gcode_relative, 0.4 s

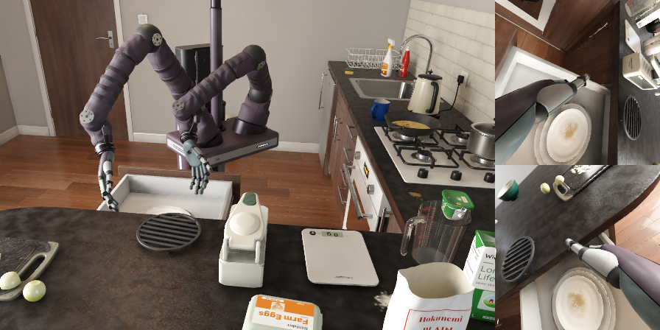R 332 -603 177, 72 49 -49, 19 -82 -54, 15, tips 77 100 97, 31 125 135, 6 133 144, -20 125 137, -45 106 117. L 360 -419 187, 50 -83 -26, -51 -52 69, 15, tips 77 -100 97, 31 -125 135, 6 -134 143, -20 -126 137, -45 -106 117. Camera 1437 -1047 816, -69 58 -43, 64 77 3

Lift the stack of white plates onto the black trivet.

T1 G91 G1 X1.0 Y-3.4 Z-14.9 A0.8 B-0.1 C-1.5 S14.6
T2 G91 G1 X4.8 Y-1.3 Z-15.9 A-0.2 B0.4 C-1.5 S14.6
